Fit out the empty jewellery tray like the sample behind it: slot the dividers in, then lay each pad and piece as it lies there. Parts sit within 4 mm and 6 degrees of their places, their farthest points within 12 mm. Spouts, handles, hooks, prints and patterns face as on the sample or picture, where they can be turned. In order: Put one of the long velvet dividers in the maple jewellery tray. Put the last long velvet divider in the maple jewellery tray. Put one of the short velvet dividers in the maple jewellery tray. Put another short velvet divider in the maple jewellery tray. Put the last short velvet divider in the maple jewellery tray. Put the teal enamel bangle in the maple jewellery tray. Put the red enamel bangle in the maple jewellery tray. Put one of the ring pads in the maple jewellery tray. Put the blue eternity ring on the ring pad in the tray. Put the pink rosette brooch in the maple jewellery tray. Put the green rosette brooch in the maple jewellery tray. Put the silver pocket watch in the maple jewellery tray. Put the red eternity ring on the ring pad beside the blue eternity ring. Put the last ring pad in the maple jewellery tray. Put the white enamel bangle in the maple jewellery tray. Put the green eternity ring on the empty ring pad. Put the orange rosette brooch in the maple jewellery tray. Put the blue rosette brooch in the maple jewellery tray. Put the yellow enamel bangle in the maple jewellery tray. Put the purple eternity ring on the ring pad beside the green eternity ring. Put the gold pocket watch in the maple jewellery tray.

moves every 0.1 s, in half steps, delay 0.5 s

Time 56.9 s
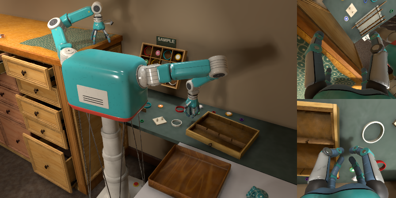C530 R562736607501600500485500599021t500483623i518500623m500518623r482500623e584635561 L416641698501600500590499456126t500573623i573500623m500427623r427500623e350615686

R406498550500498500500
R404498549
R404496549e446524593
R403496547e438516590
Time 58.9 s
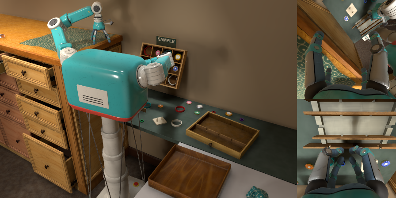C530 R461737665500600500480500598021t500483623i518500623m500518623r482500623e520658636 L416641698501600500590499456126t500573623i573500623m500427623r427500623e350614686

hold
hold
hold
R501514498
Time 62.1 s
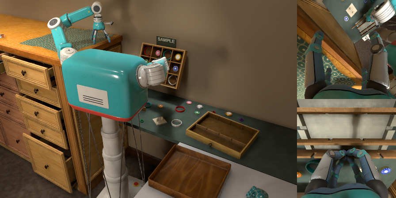C530 R459745666500600500480500598005t500491622i510500622m500510622r491500623e517664635 L416641698501600500590499456126t500573623i573500623m500427623r427500623e350614686

R597498447501502498500
R597498447
R597498447501502498500
R599498447501502498500e579476442
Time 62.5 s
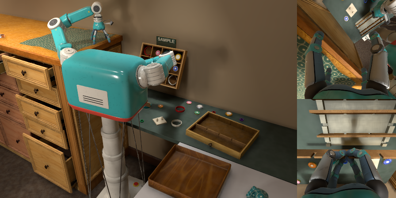C530 R472734659501600501481499598005t500491622i510500622m500510622r491500623e533653633 L416641698501600500590499456126t500573623i573500623m500427623r427500623e350615686

R596498449501502498500
R596496449501502498500
R596496449501502498500
R598498449501502498500
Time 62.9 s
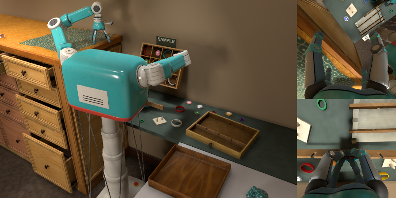C530 R494734648502600502483498598005t500491622i510500622m500510622r491500623e553650622 L416641698501600500590499456126t500573623i573500623m500427623r427500623e350615686

R597498447501502498500e555474410
R596498449501502496500e547470410
R596498449503502497500e538476405
R596498449501502498500e533476401
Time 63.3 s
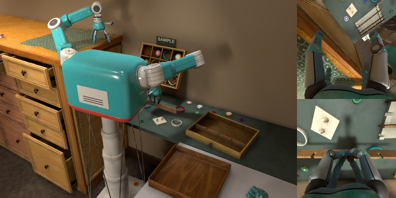C530 R513734638503600503484498599005t500491622i510500622m500510622r491500623e566646611 L416641699501600500590499456126t500573623i573500623m500427623r427500623e350615686

R598498449501504498500e524474403
R598498449e515476406
R596498449502502499500e508478409
R596496451502502499500
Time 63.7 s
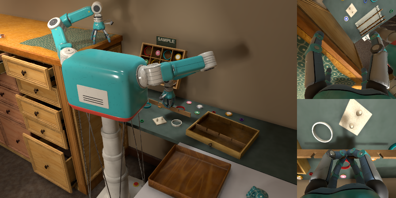C530 R537734626505600504485497599005t500491622i510500622m500510622r491500623e580639586 L416641698501600500590499456126t500573623i573500623m500427623r427500623e350615686

R598498449501502498500
R598498449501502498500
R598498449503502497500
R596498449503502497500
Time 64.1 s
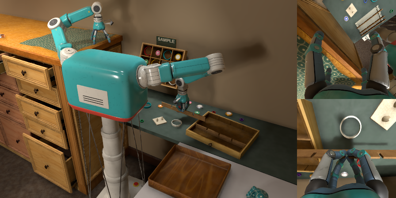C530 R559734614506600505487496599005t500491622i510500622m500510622r491500623e584634565 L416641698501600500590499456126t500573623i573500623m500427623r427500623e350615686

R596498449501502498500
R597498451501502498500
R596498451502502499500
R591498451502502499500
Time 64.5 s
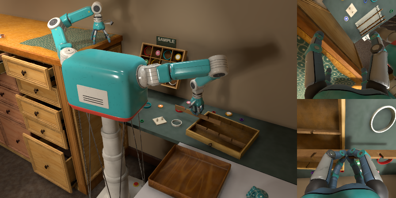C530 R580734603507600506489495599005t500491622i510500622m500510622r491500623e583630548 L416641698501600500590499456126t500573623i573500623m500427623r427500623e350614686

R584500456
R563504468501500498500
R541508481
R520506489501500498500
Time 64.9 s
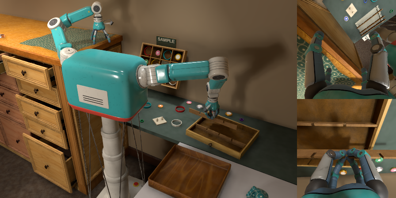C530 R602734592508599507491494599005t500491622i510500622m500510622r491500623e581629540 L416641698501600500590499456126t500573623i573500623m500427623r427500623e350614686

hold
R501498498
Rt500521485m499470477
hold
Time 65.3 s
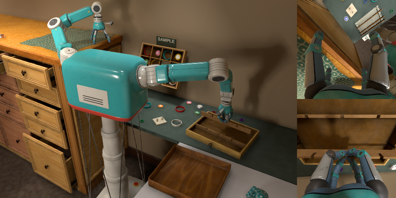C530 R616735584509599507491493599005t500491622i510500622m500510622r491500623e581631540 L417641698501600500590499456126t500573623i573500623m500427623r427500623e350614686

R498498499m499470476
hold
hold
hold
R501500498501500498500m499470476
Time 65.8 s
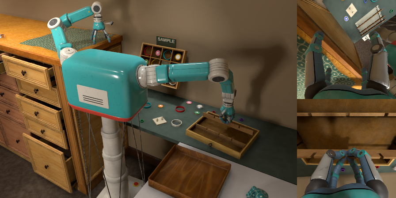C530 R617736584510599508492493599005t500491622i510500622m500510622r491500623e581631540 L416641698501600500590499456126t500573623i573500623m500427623r427500623e350614686

R501504498502500494500i470500475m499470476e500496506
R499508496502500492500m499470476
R498508499502498494500m499470476
R497508497m499470476
R497506497499498498500m499470476
R495502494498496499500m499470476
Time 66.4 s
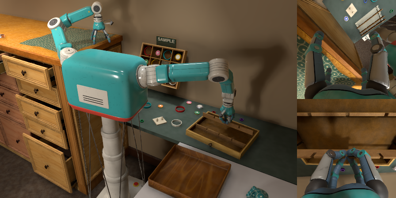C530 R617736584511599508491493599005t500491622i510500622m500510622r491500623e581631540 L417641698501600500590499456126t500573623i573500623m500427623r427500623e350615686

R494502498m499470476
R497502503501502502500m499470476
R499504504503502503500m499470476
R500506500505500506500m499470476
